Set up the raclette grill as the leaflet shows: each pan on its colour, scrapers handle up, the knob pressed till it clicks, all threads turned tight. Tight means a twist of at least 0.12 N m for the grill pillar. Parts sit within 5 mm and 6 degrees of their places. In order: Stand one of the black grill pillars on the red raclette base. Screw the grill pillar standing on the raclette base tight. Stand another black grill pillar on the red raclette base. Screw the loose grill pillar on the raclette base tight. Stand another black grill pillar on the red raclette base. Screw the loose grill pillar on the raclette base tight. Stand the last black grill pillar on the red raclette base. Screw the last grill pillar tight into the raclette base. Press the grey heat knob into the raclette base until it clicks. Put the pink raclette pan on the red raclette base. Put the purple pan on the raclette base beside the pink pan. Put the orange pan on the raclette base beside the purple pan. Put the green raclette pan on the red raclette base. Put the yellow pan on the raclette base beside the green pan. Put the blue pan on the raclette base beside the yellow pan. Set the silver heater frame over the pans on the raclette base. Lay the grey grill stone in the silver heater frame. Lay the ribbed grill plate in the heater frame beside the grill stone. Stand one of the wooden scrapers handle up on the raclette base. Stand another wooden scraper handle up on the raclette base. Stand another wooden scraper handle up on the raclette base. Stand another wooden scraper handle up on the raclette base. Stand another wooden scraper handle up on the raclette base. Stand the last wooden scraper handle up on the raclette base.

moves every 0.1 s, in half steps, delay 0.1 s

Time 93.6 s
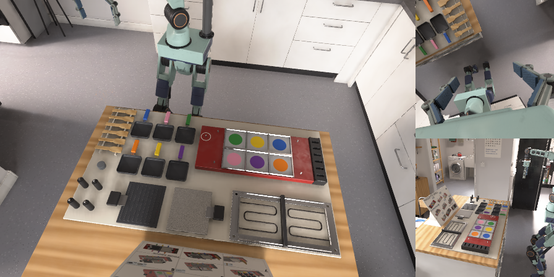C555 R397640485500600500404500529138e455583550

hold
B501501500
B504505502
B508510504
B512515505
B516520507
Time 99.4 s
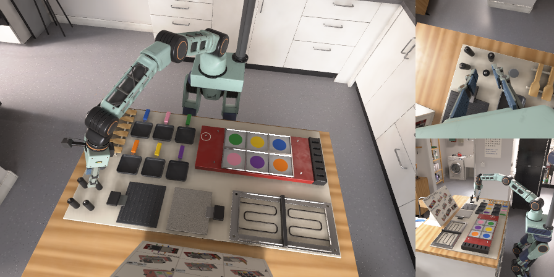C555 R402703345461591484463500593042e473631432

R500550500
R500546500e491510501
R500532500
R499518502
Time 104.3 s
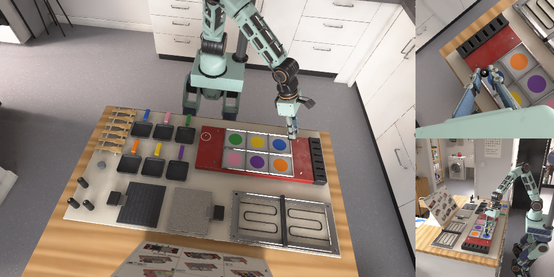C555 R595699393536591480452500412020e510592458

R542508513499486497500
R520506505499492497500
R508504503
hold
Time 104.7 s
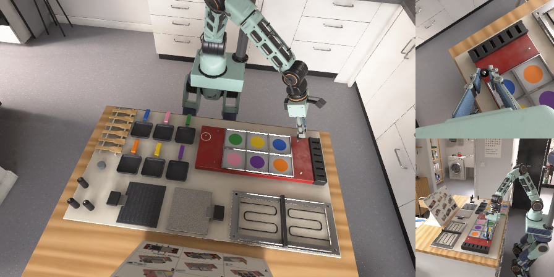C555 R603701396538591484461500408020e513596452

R500500500
hold
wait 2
R498504499
R499510497498500499500
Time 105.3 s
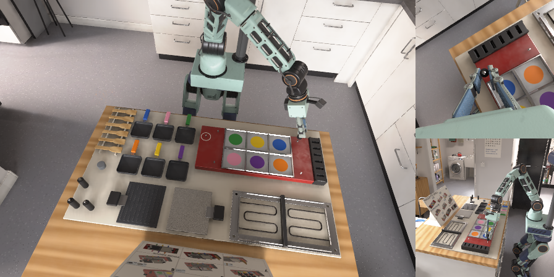C555 R603701396539591484461500408020e513596452

R499516497496500499500
R499518497
R499518497498500499500
R500518500
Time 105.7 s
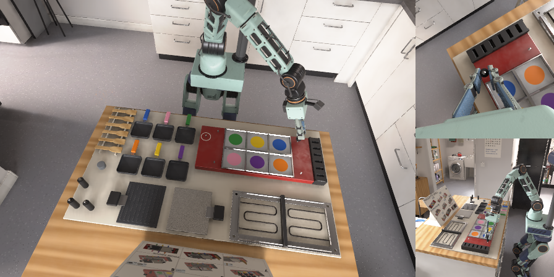C555 R603704395539590482461499408020e514596451

R499512502
R500508500
hold
hold
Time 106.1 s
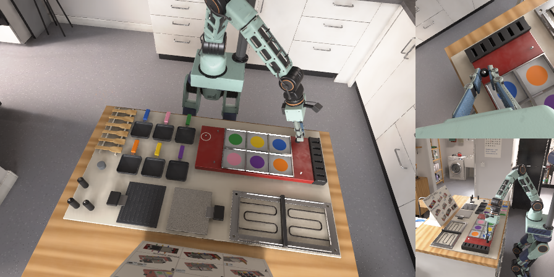C555 R603707395539590482461498408020e514597450

R500500500
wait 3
R500500500500500500510
R500500500500500500508
hold
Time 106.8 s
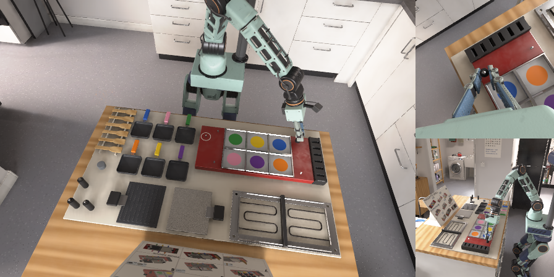C555 R603707395539590482461498408024e514597450

hold
R500500500502500505500
R501500498507500515500
R501502498512500527500
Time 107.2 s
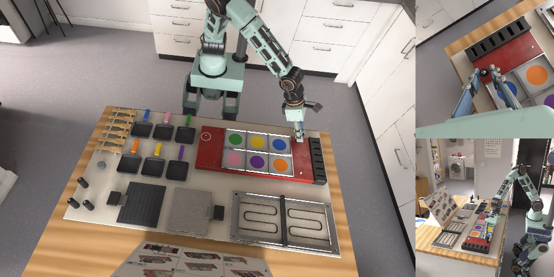C555 R603707395538591482461498408028e515597450

R503498499517498542500
R504496499522500548500
R504496499518500540500
R502498501512486527500
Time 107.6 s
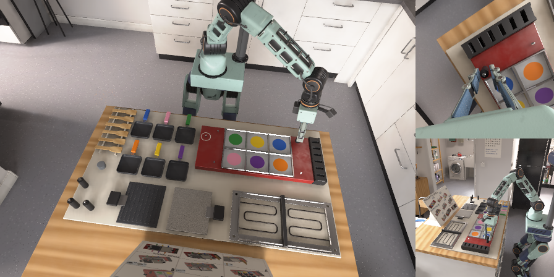C555 R604706395512599495462499408028e528603443

R498498499504454512500
R498502499499424502500
R500500500498404499500
R502500501500394500500
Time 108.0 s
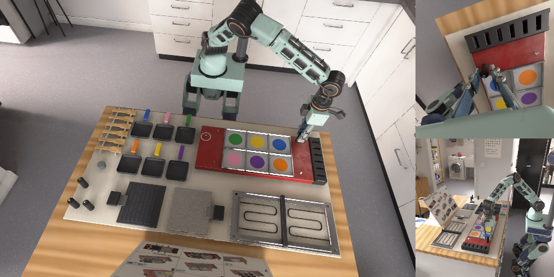C555 R604706395500600500493500400028e533609439

R501500498500390500500e479524474
R500500500500388500500
R499500502500388500500
R500500500500390500500
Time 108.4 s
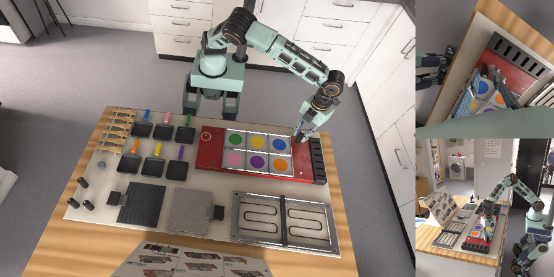C555 R604706395499600500569500428028e529614433

R500500500500390500500
R501500498501390498500e481528474
R500500500501388498500
R498502499500394500500
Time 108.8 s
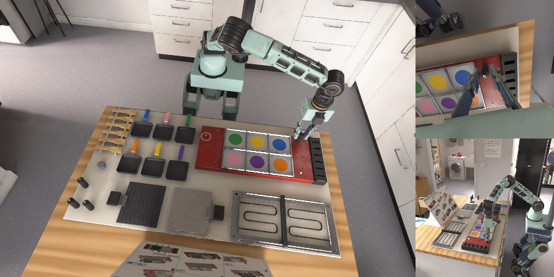C555 R604706395500600500600500504028e525619429

R499500502500404500500
R500500500500426500500
R501500498500462500500
hold
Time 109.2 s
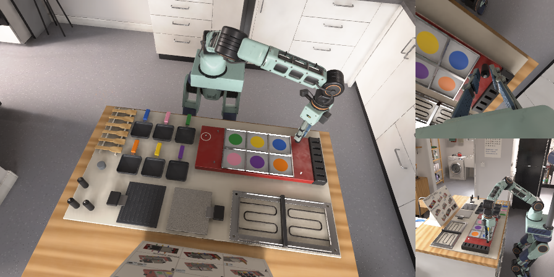C555 R604706395499600500573500568028e523623425

hold
hold
hold
R499502502
R499504502500500500484
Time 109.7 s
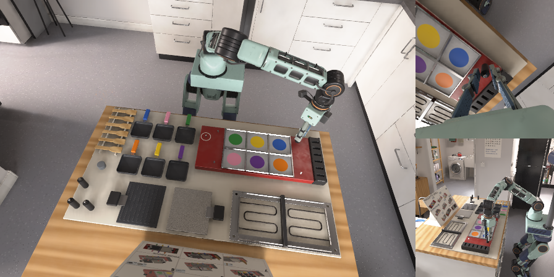C555 R604706395499600500570500571028e523623425

hold
hold
hold
hold
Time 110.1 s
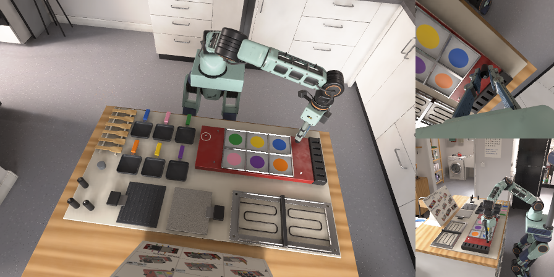C555 R604706395499600500570500571020e523623425

hold
R500500500500506500500
R500500500500538500500e501494503
R500500500500572500500
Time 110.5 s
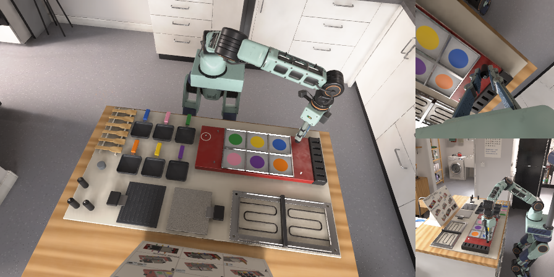C555 R604706395499600500574500567020e523623425

R500500500500596500500
R500500500499612502500e514476520
R500500500499616502500
R498500499499616502500
